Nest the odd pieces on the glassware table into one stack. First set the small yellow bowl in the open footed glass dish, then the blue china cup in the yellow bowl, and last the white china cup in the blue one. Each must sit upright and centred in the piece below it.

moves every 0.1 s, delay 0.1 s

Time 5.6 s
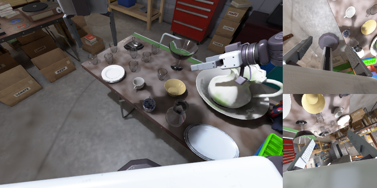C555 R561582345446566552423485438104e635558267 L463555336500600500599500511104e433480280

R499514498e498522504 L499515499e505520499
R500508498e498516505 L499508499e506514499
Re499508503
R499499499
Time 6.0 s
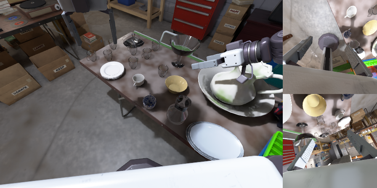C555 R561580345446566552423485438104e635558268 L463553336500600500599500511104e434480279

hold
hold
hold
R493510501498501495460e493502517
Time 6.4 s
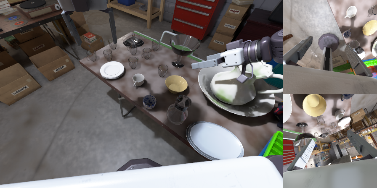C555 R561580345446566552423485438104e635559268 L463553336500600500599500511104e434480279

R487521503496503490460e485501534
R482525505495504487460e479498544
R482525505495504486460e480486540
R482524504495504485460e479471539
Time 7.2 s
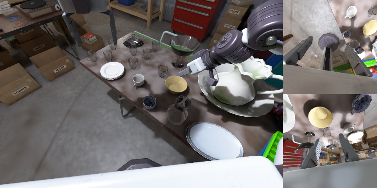C555 R549600349477586545416506447049e620547294 L463555336500600500599500511104e433481280

R481529504493506481500e440465545
R481527504493505481500e432471542
R482529503493505481500e428479537
R483529503493505482500e424487531
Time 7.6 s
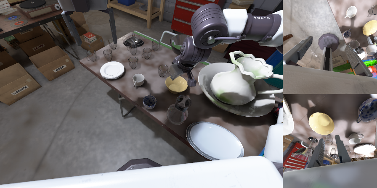C555 R541610351504593538416523452032e597531311 L464553336500600500599500511104e434480279

R484529504494505482500e425491524
R487529504494505483500e425498518
R491526504494504485500e435504512
R496522503495504488500e448508507
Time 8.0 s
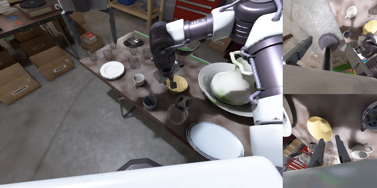C555 R536622353530591528420540455032e566527321 L464553336500600500599500511104e435480279

R501516502497502492500e466507503
R503511501499501495500e480507502
R503505500e491504501
hold
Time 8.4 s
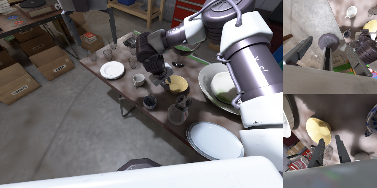C555 R536629354541588524424547456032e551529323 L464553335500600500599500511104e435480279

hold
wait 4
R501499499
hold
hold
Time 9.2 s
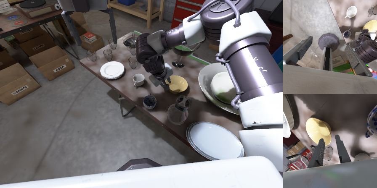C555 R536629354541588524424547456032e550529323 L464553336500600500599500511104e434480279

R500501500
R503508502e497504501
R507515504e498509502
R510520505e501515503
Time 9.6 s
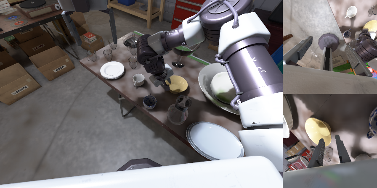C555 R537631355541588524424547456032e550530323 L464554336500600500599500511104e434480279

R511521505e503517503
R510519504
R508516503500500500500
R506513502
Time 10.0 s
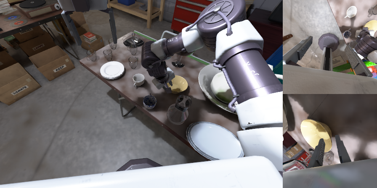C555 R541639358541588523424547456032e551535324 L464553335500600500599500511104e434480279

R505509502
R503505500
hold
hold
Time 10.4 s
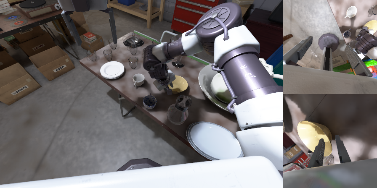C555 R542643358541588523424547456032e552538324 L464553335500600500599500511104e434479279

hold
hold
R500499499500500500468
hold
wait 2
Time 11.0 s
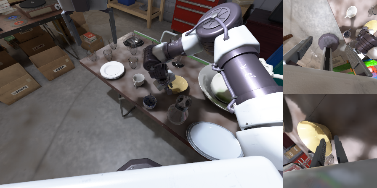C555 R542643358541588523424547456021e552538324 L464553335500600500599500511104e435480279

hold
hold
hold
hold
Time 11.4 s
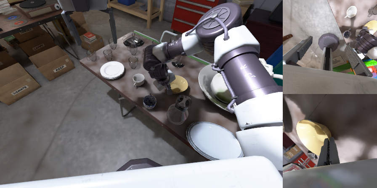C555 R542643358541588523424547456003e552538324 L464553335500600500599500511104e435480279

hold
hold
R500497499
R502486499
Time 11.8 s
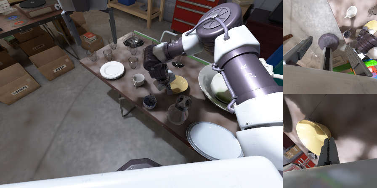C555 R542643358540588523424547455002e552538324 L464553335500600500599500511104e434479279

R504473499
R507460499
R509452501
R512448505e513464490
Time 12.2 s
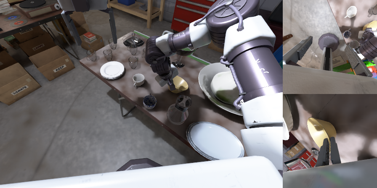C555 R544632359540588524424547456007e555532323 L464553335500600500599500511104e434479278

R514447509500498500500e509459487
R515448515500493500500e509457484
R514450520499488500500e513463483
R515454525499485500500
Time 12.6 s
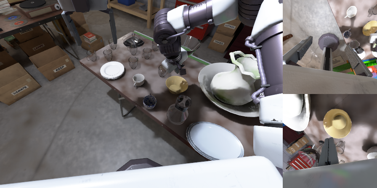C555 R550611364539588526427547451000e561515318 L464554336500600500599500511104e434480279

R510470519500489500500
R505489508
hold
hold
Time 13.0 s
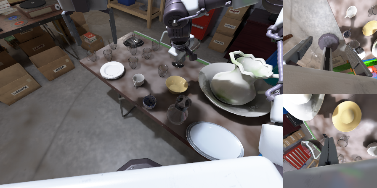C555 R553601370535589530433546442000e566507314 L464553336500600500599500511104e434480279

hold
R499499498
R498502497500501500532
R492510493500504500500
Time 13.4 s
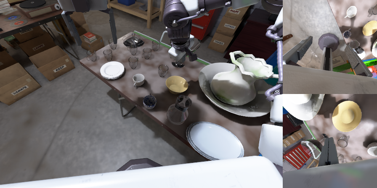C555 R553601370535589530433546442000e566507314 L464553336500600500599500511104e434480279

R484520488500508500500
R475529483500512500500
R470534480500514500500
R469537479501515499500
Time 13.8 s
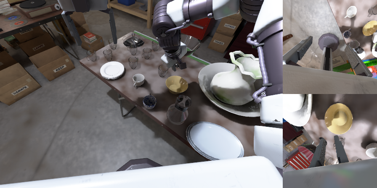C555 R546610365539589525426546451031e560512317 L464553336500600500599500511104e434480279

R472536480501514499500
R478533483500512500500e469528508
R486527488500510501500
R495520493500507500500
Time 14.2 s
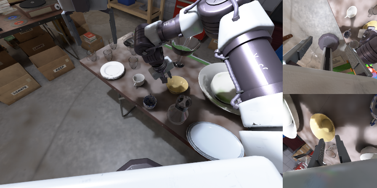C555 R536625358544588518419547466032e546524321 L464553335500600500599500511104e435480279

R500513497500504500500
R502506499
hold
hold
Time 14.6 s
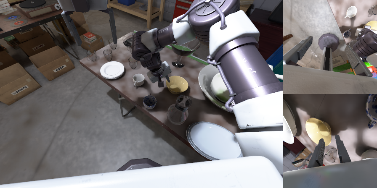C555 R535630357544588516417547470032e543529322 L464553335500600500599500511104e434480279

hold
R503507500
R507516502
R510521503
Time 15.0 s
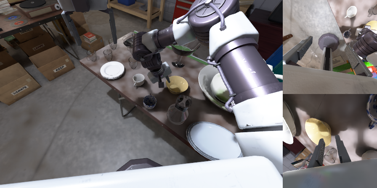C555 R536632357544588516417547470032e544530323 L464553336500600500599500511104e435480279

R511521503501500500500
R510519502
R509515502
R507512501
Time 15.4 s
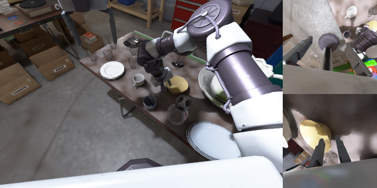C555 R540640359544588516417547470032e545536324 L464553335500600500599500511104e434480279

R505510500
R503505500
hold
R500499499
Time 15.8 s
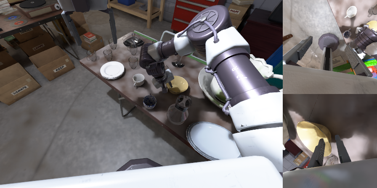C555 R542644360544588516417547470032e546540324 L464553335500600500599500511104e434480279

hold
hold
R500499499500500500468
hold
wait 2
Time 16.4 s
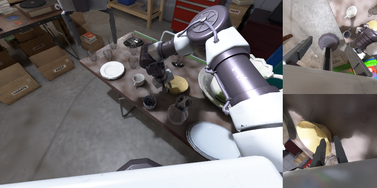C555 R542644360544588516417547470020e546540324 L464553335500600500599500511104e434480279

hold
hold
hold
hold
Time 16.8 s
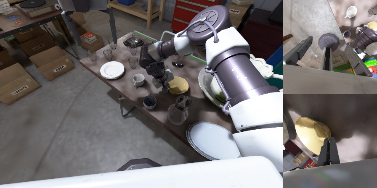C555 R542644360544588516417547470004e546540324 L464553335500600500599500511104e434480279

hold
hold
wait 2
R500487499
R500473499500499500500e502479497
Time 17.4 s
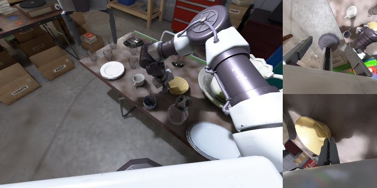C555 R542644360544588516417547470003e546540324 L464553335500600500599500511104e434480279

R501459501500496500500e504468495
R502452503500492499500
R502446506500488499500
R503443510500484499500
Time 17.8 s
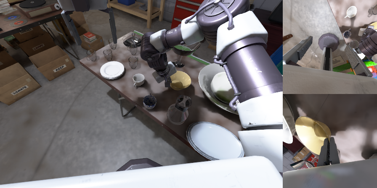C555 R542630360543588518419547465003e549528322 L464553335500600500599500511104e435479278

R506444514499482499500
R508446518499482499500e515464485
R511450525500482499500e514469485
R514455532500482499500e514477487
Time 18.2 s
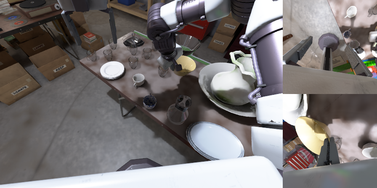C555 R544608366537589527430546446003e557512317 L464553335500600500599500511104e434480279

R517464539500482499500
R520473545500482499500e515504500
R522484549501482499500e515517507
R523493550501482499500e512526511
